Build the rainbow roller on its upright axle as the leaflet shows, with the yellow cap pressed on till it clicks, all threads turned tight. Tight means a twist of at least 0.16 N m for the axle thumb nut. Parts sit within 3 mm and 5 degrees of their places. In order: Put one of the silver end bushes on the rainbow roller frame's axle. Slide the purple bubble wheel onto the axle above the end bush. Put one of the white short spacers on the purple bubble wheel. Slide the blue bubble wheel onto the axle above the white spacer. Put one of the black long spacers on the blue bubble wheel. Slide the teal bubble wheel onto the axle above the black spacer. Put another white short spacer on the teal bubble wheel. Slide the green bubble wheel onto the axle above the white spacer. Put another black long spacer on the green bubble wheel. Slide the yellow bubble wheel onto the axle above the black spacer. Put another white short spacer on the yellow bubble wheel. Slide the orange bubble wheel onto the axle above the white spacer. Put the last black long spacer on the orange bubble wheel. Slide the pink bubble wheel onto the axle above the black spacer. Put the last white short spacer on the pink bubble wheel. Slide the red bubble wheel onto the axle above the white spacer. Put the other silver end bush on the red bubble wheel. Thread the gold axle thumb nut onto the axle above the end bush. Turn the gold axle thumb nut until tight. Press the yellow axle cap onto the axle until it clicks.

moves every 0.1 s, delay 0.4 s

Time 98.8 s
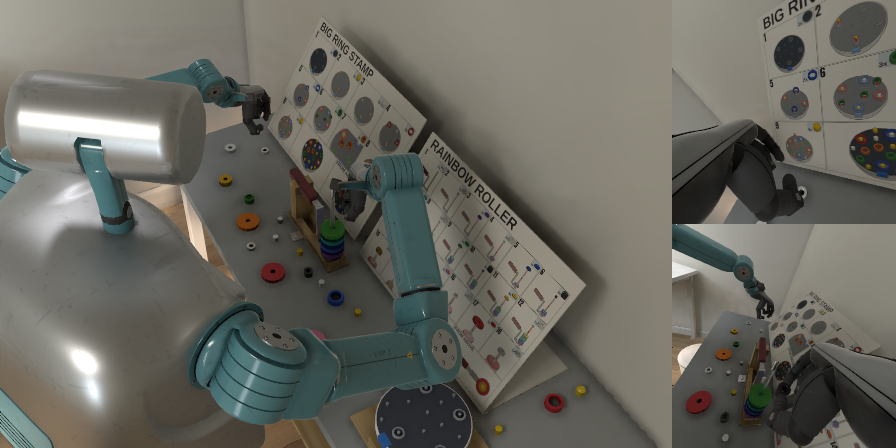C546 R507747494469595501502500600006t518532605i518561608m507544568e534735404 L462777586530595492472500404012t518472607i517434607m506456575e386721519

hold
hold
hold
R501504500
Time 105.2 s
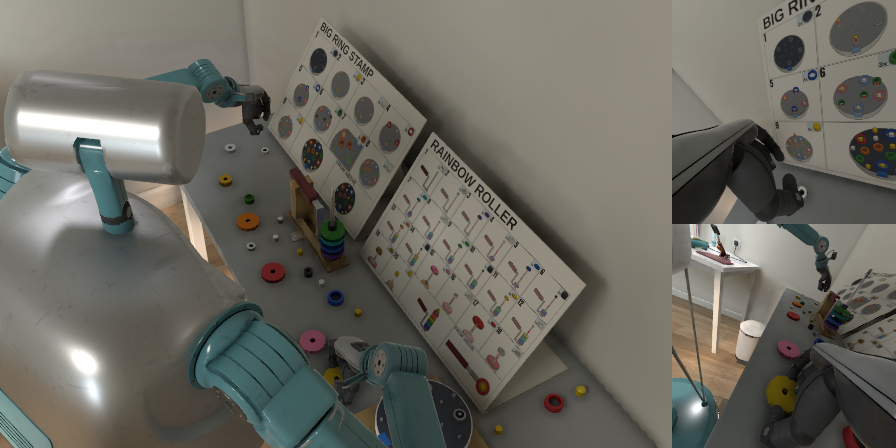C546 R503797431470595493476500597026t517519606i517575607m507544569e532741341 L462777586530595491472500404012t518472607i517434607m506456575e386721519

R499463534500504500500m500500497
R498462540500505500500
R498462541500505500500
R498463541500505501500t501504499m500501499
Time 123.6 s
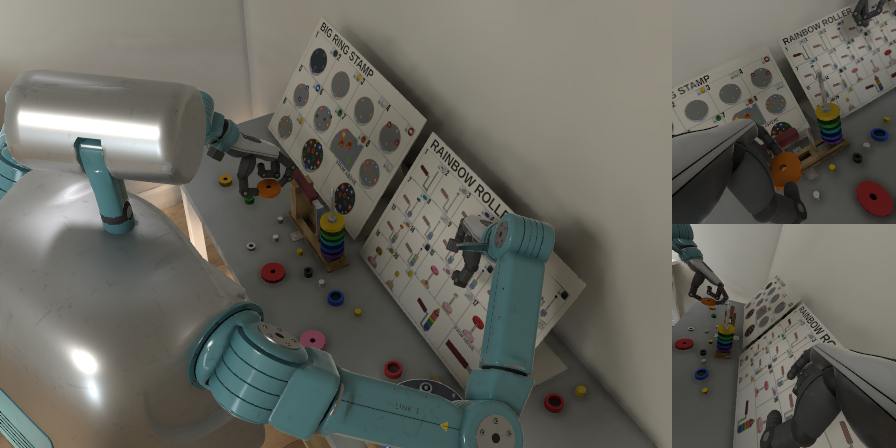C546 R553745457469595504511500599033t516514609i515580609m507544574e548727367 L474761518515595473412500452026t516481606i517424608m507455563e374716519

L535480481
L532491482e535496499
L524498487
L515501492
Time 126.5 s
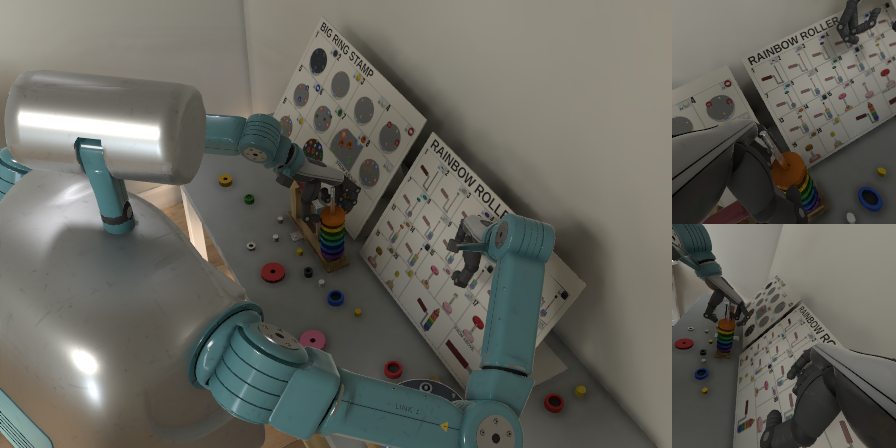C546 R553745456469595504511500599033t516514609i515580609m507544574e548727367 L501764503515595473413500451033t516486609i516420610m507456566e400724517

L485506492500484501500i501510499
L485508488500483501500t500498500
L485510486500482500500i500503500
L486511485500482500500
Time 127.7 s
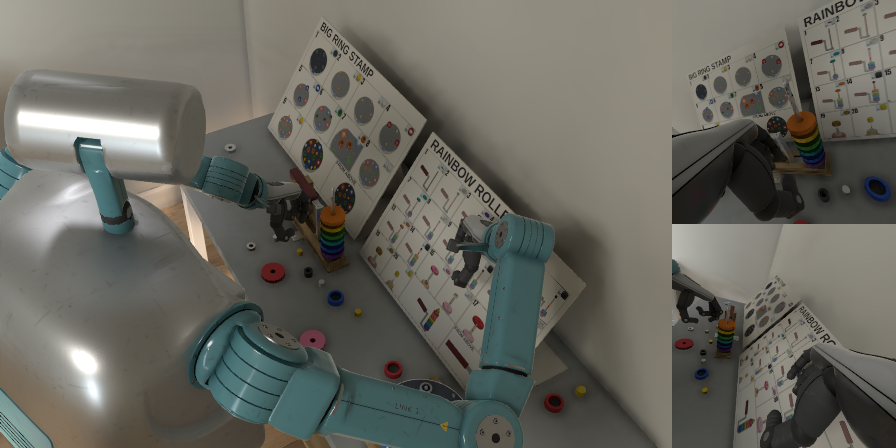C546 R553745456469595504511500599033t516514609i515580609m507544574e548727367 L485772498528595487458500409013t517474606i517434607m506457573e394735512

L504524493500485500500t500500501
L503525494500487501500e513512484
L502521496500491501500
L501515499500494500500
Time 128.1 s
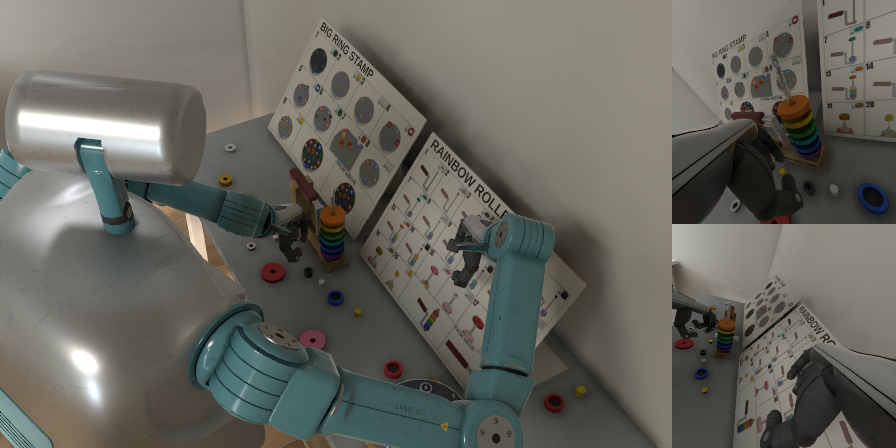C546 R553745456469595504511500599033t516514609i515580609m507544574e548727367 L487781494531595495483500401012t518472606i518435607m506457574e403743504

L500508500
hold
hold
hold
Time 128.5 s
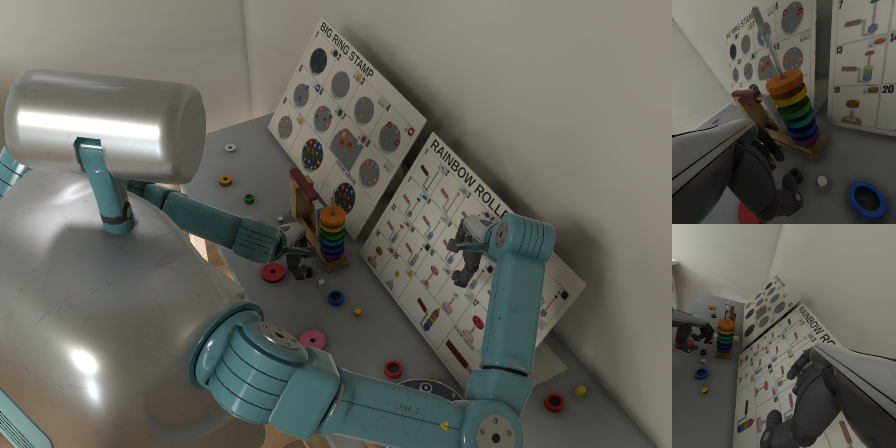C546 R553745456469595504511500599033t516514609i515580609m507544574e548727367 L488790493531595499498500400012t517472607i517434608m506457575e406748498

hold
L501505500
L502510500
L503511500
L503509500
L503508500
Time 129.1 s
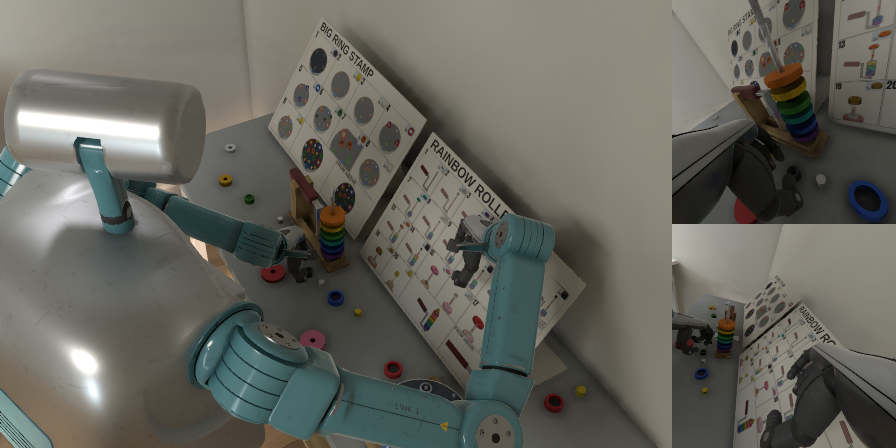C546 R553745457469595504511500599033t516514609i515580609m507544574e548727367 L488792493531595499498500400012t517472607i517434608m506457575e407748498

L502507500t500497500i500503500
L501505500t500495500i500505500
L500503500
Li501505500
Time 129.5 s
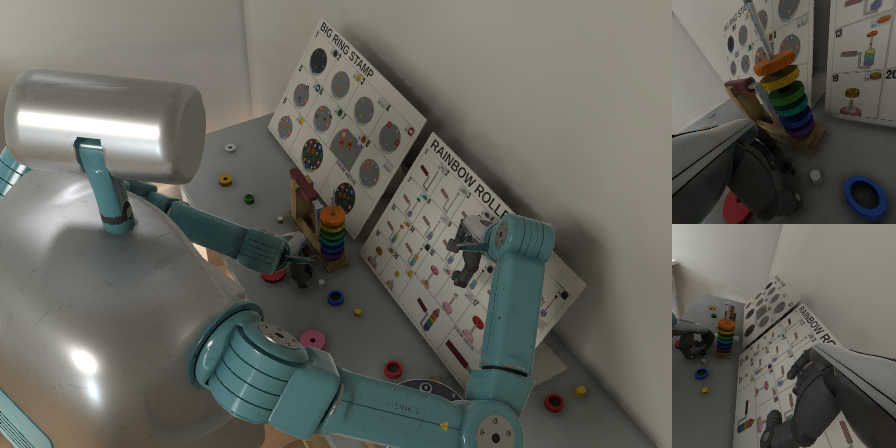C546 R553745456469595504511500599033t516514609i515580609m507544574e548727367 L489796493531595499498500400012t517472607i517434608m506457575e407749496

L500503501i500505500
Lt500502500i500501500
Lt500501499i500501499m500500499
Lt500499499i500502499m500500497
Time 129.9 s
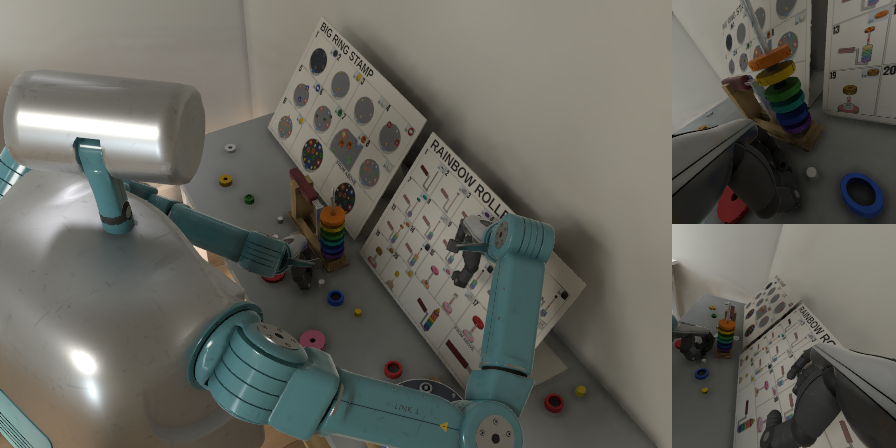C546 R553745456469595504511500599033t516514609i515580609m507544574e548727367 L490797492531595499498500400006t517468606i518438608m507457575e407750496

hold
Lt500497500i500502500m500500497
Li500503499m500500497
L499502500
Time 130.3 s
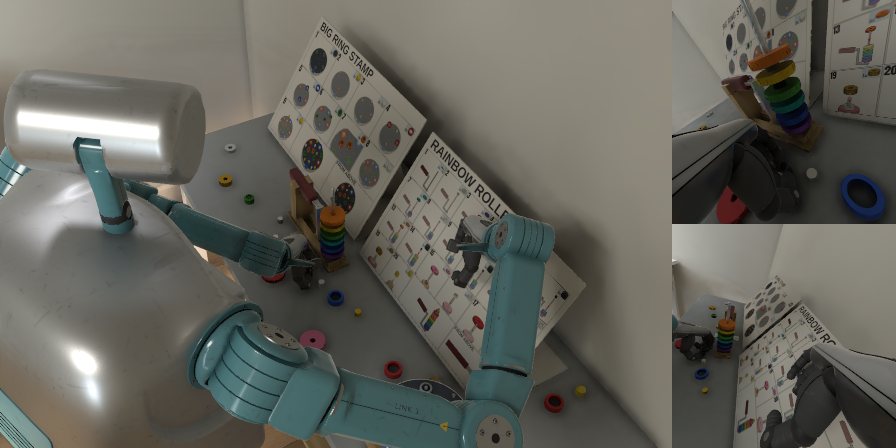C546 R553745456469595504511500599033t516514609i515580609m507544574e548727367 L490797493531595499498500400006t517469605i518440607m507457574e407750496

L499498500t500498499m500500497
L499492500
L500480500m500500497e503493507
L500470500500502500500t500499500i500503500m500499498e503490511
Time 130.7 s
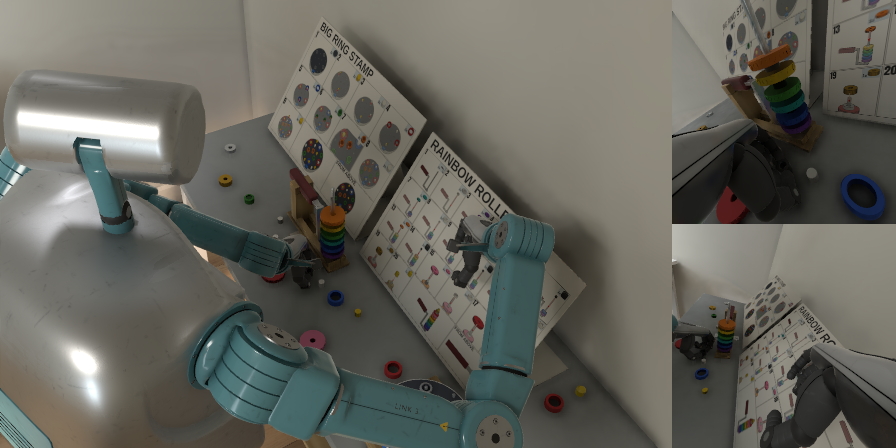C546 R553745456469595504511500599033t516514609i515580609m507544574e548727367 L490797493531595499498500400004t518468606i518440607m507457570e407750496

L499462500500509500500i500503499e498486515
L498458499500515500500m500500501e494482519
L498455499500518500500t500500499e492479521
L498454499500518500500e493477520
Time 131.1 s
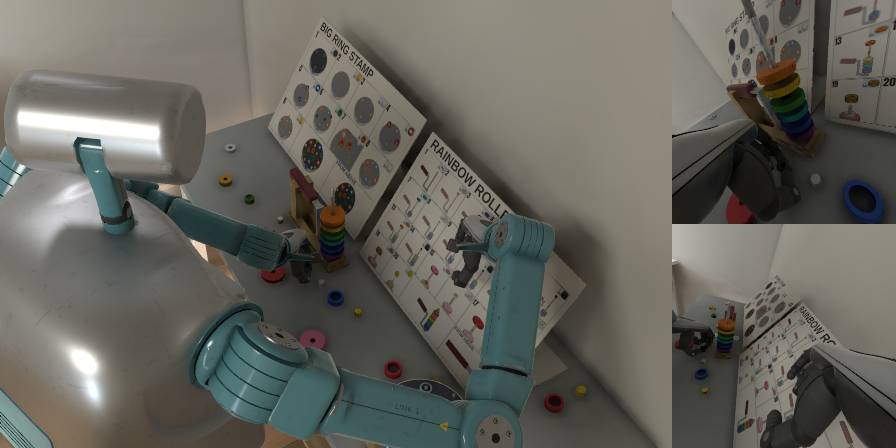C546 R553745456469595504511500599033t516514609i515580609m507544574e548727367 L490789492531595499497500400004t518467606i518439608m507456567e408747499

L498454499500518500500t500499499e493476520
L498454499500519500500
L499455499500519500500
L501458501500518500500
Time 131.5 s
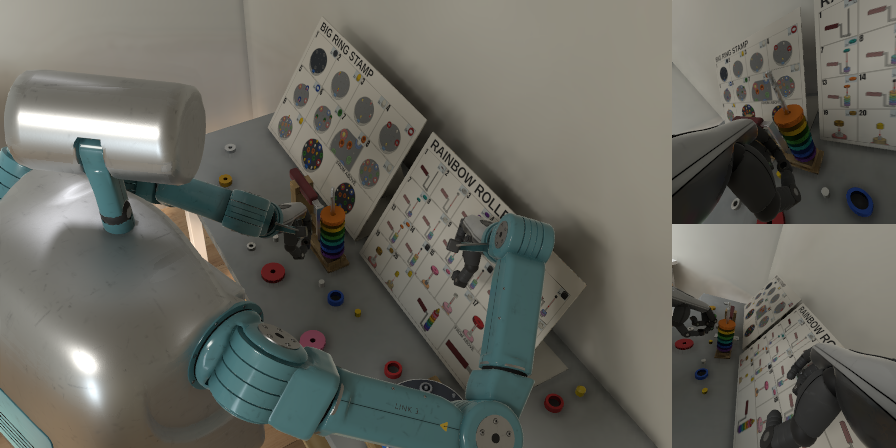C546 R553745456469595504511500599033t516514609i515580609m507544574e548727367 L489770492530595492473500404005t518468606i518440608m507456567e405739507

L507465507500517501500
L515474513499516501500
L524487520499514500500
L529497524500511499500e507490503
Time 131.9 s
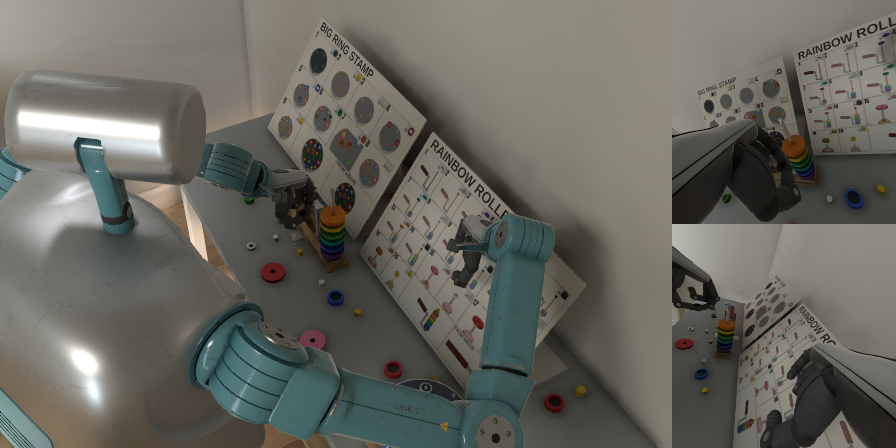C546 R553745457469595504511500599033t516514609i515580609m507544574e548727367 L488753491527595485450501413004t518468606i518440608m507457568e403731513

L525502521500507499500
L516503514500503500500
L507502506500501500500
L502501501
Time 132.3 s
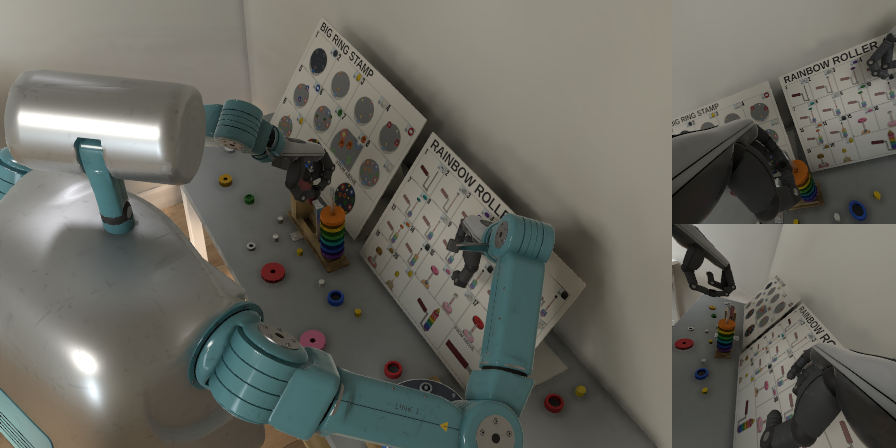C546 R553745456469595504511500599033t516514609i515580609m507544574e548727367 L497743499522595479431500428004t518468606i518440608m507457568e405722517

L500501500500500499500
hold
hold
L500503501
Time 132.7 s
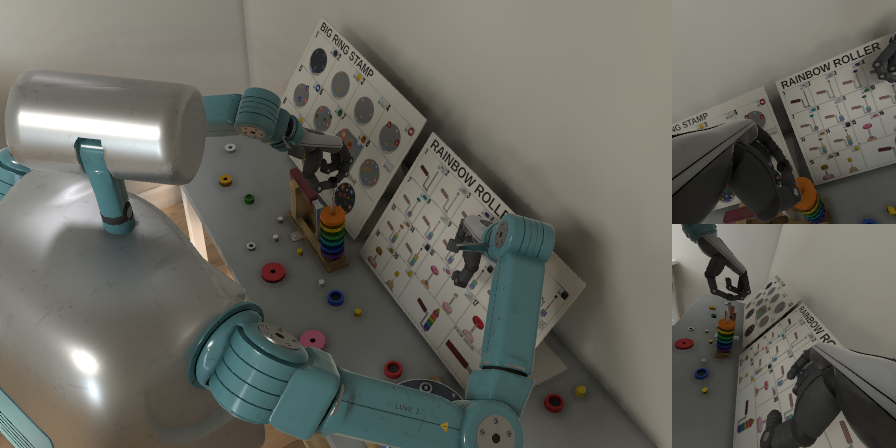C546 R553745456469595504511500599033t516514609i515580609m507544574e548727367 L502744502521595478428500431004t518468606i518440608m507457568e407721517

L500507501
L500511501
L500515500
L500525500
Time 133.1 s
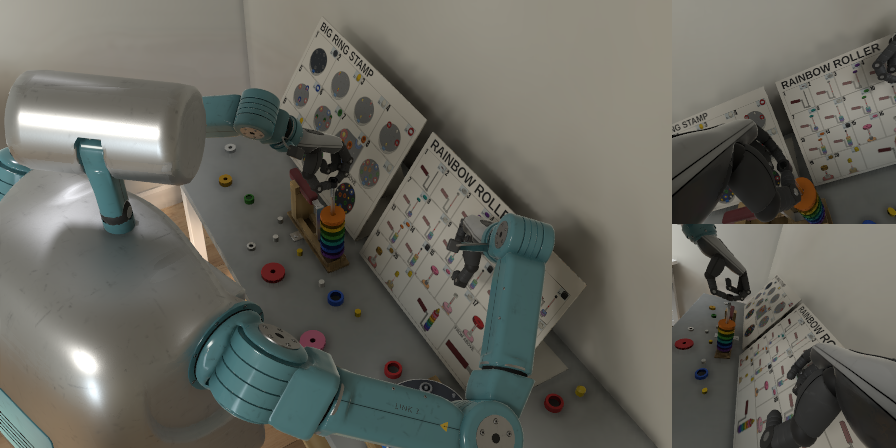C546 R553745456469595504511500599033t516514609i515580609m507544574e548727367 L502744502522595478428500431004t518468606i518440608m507456568e406721517

L500534500
L499533499
L499525500i500502499
L500514500t500499500i500501500
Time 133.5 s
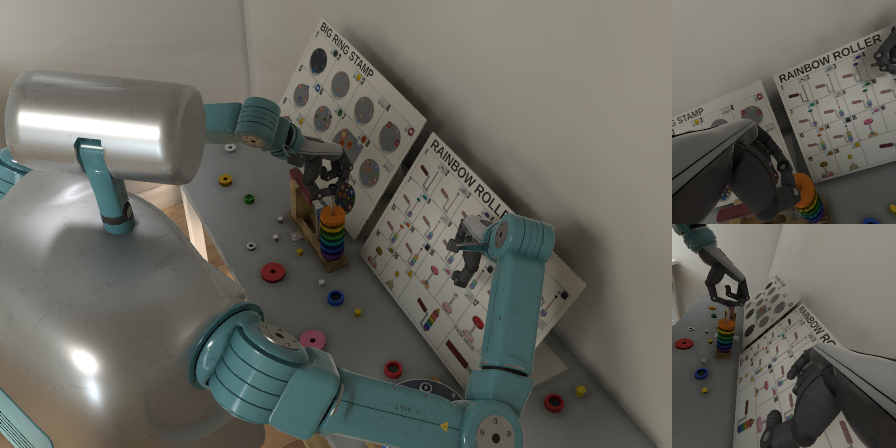C546 R553745456469595504511500599033t516514609i515580609m507544574e548727367 L502752502522595478428500430004t518468606i518440608m507457568e405725515

L500506500t500501500i500499500
Lt500502500i500499500
Lt500503501i500498500
Lt500503501i500498500
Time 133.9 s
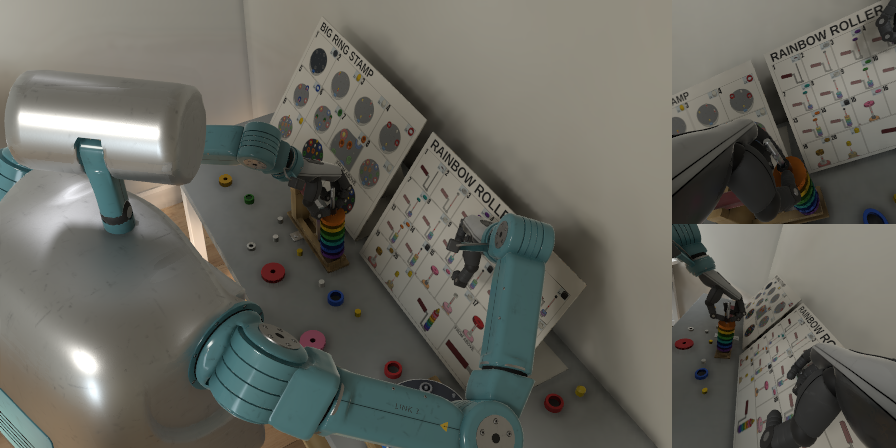C546 R553745456469595504511500599033t516514609i515580609m507544574e548727367 L501763502522595478428500430005t518468606i518439608m507456568e403730513

Lt499505501i499494500m500500501
Lt499503499m500500504
Lt500502500m500500505
Lt500500499m500500505
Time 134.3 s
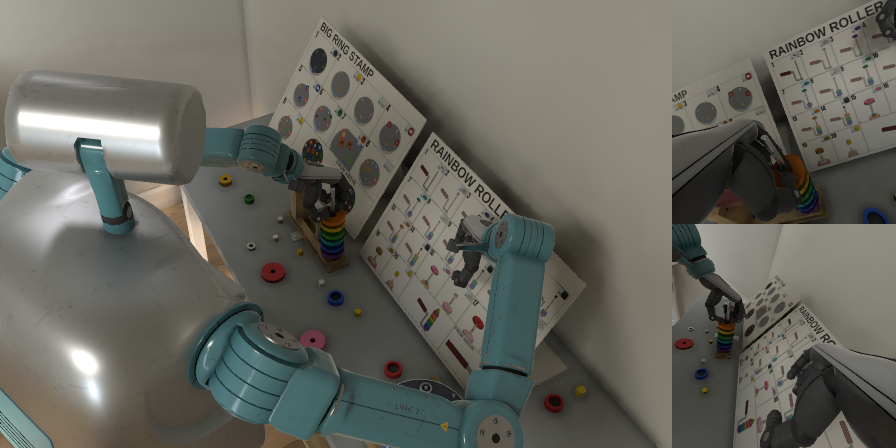C546 R553745456469595504511500599033t516514609i515580609m507544574e548727367 L501763502522595478428500430008t518470607i518437608m507456568e403731513

hold
hold
L497492503
L493484507e494488507
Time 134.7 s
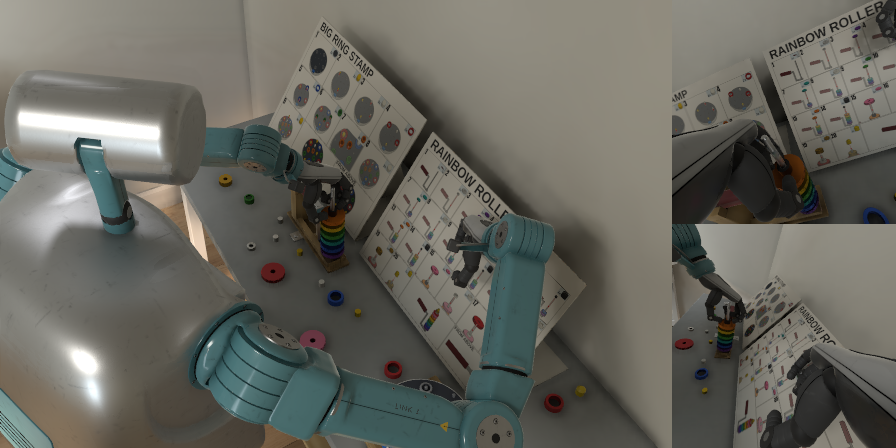C546 R553745456469595504511500599033t516514609i515580609m507544574e548727367 L501763502522595478428500430014t517473607i517432608m507457572e403731513

L485477512
L479476514t500503500i500498499
L477484502500503500500t499509501i499492499
L478496486500507501500t499510502i499489500
